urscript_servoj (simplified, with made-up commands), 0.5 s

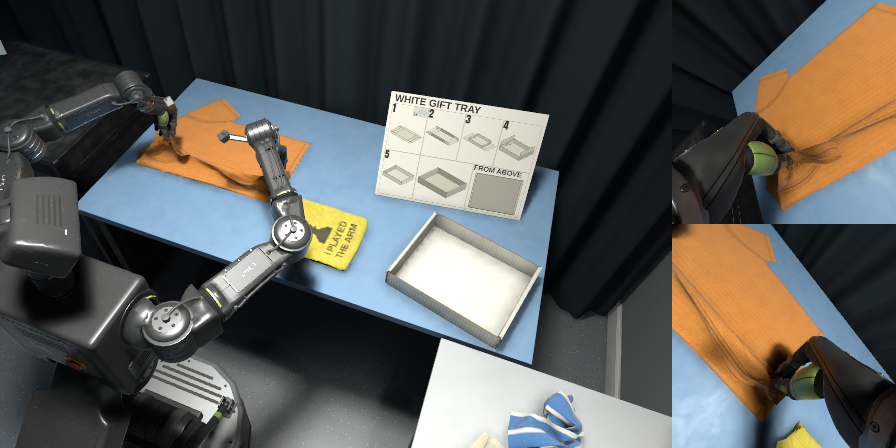R joints 90 26 -74 70 72 -81 27, 619 -133 857, -18 -5 -98, 95 26 -18, 0, tips 15 41 125, 22 52 126, 7 51 126, -12 47 122, -27 49 109. L joints 106 30 -96 67 -94 77 -143, 623 191 896, -20 1 -98, -98 1 20, 0, tips 14 -41 125, 22 -52 126, 2 -51 126, -12 -47 121, -28 -49 109. Torso joints 232. Base. Camera -270 -669 1892, 59 21 -78, 36 -93 1
right: servoj([1.5695, 0.4566, -1.2850, 1.2139, 1.2554, -1.4224, 0.4635])
right: rq_move(255)
right: set_thumb([0.015, 0.041, 0.125])
right: set_index([0.022, 0.052, 0.126])
right: set_middle([0.007, 0.051, 0.126])
right: set_ring([-0.012, 0.047, 0.122])
right: set_little([-0.027, 0.049, 0.109])
left: servoj([1.8553, 0.5322, -1.6783, 1.1755, -1.6357, 1.3416, -2.4962])
left: rq_move(255)
left: set_thumb([0.014, -0.041, 0.125])
left: set_index([0.022, -0.052, 0.126])
left: set_middle([0.002, -0.051, 0.126])
left: set_ring([-0.012, -0.047, 0.121])
left: set_little([-0.028, -0.049, 0.109])
set_torso([0.232])
set_base([0.000, 0.000, 0.0000])

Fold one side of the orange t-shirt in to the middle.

right: servoj([1.5654, 0.4015, -1.2962, 1.1034, 1.2201, -1.3996, 0.4778])
right: set_thumb([0.020, 0.080, 0.104])
right: set_index([0.019, 0.029, 0.116])
right: set_middle([0.005, 0.039, 0.119])
right: set_ring([-0.012, 0.046, 0.121])
left: servoj([1.7875, 0.4648, -1.6872, 1.0355, -1.6446, 1.2917, -2.5415])
left: set_thumb([0.020, -0.080, 0.104])
left: set_index([0.018, -0.029, 0.115])
left: set_middle([0.005, -0.038, 0.119])
set_base([0.000, 0.000, -0.0001])
